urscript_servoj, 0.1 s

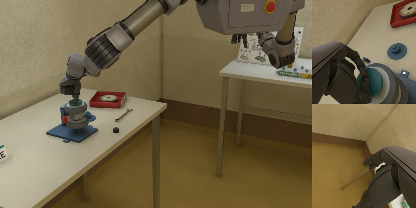R joints 15 17 115 15 -92 7, 522 -338 324, 0 0 -100, 100 0 0, 96, tips 15 -12 123, 26 105 124, 5 106 125, -16 106 122, -40 102 103. L joints -26 56 97 31 -34 34, 385 570 165, 1 2 -100, -98 -22 -1, 2, tips 15 -34 108, 22 -57 109, 5 -45 64, -12 -43 57, -28 -39 52. Torso joints 653. Base. Camera -1126 723 737, 88 -31 -37, -33 -94 0
servoj([0.2605, 0.2899, 2.0062, 0.2692, -1.6051, 0.1205]) # right
rq_move(0) # right
set_thumb([0.015, -0.012, 0.123]) # right
set_index([0.026, 0.105, 0.124]) # right
set_middle([0.005, 0.106, 0.125]) # right
set_ring([-0.016, 0.106, 0.122]) # right
set_little([-0.040, 0.102, 0.103]) # right
servoj([-0.4562, 0.9749, 1.6984, 0.5351, -0.5999, 0.5873]) # left
rq_move(250) # left
set_thumb([0.015, -0.034, 0.108]) # left
set_index([0.022, -0.057, 0.109]) # left
set_middle([0.005, -0.045, 0.064]) # left
set_ring([-0.012, -0.043, 0.057]) # left
set_little([-0.028, -0.039, 0.052]) # left
set_torso([0.653])
set_base([0.000, 0.000, 0.0000])

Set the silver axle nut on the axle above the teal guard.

servoj([0.2596, 0.2908, 2.0072, 0.2686, -1.6050, 0.1204]) # right
servoj([-0.4497, 1.0722, 1.6557, 1.0316, -0.5025, -0.0111]) # left
rq_move(255) # left
set_thumb([0.016, -0.038, 0.107]) # left
set_index([0.021, -0.052, 0.107]) # left
set_middle([0.005, -0.044, 0.064]) # left
set_little([-0.027, -0.039, 0.052]) # left
set_base([0.000, 0.000, -0.0002])
